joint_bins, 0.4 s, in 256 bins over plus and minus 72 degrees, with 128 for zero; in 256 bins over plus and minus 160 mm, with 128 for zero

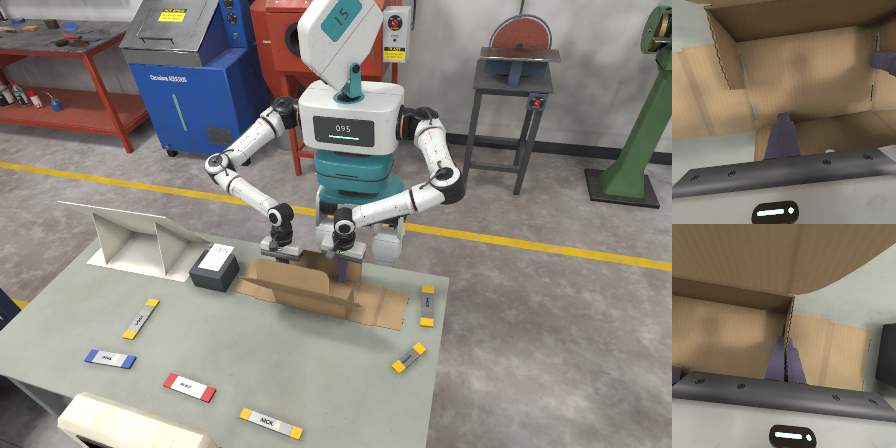R joints 72 32 -90 99 -123 77 71, 513 -117 818, 29 0 -96, 0 -100 0, 2. L joints 88 24 -108 97 -92 67 72, 439 64 825, 0 -8 -100, -1 -100 8, 0. Torso joints 368. Base. Camera 1276 381 1869, -69 -27 -67, -30 95 -7

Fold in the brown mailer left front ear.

128 128 128 128 128 128 128 0 136 135 133 132 136 136 123 2 128 128 128 128
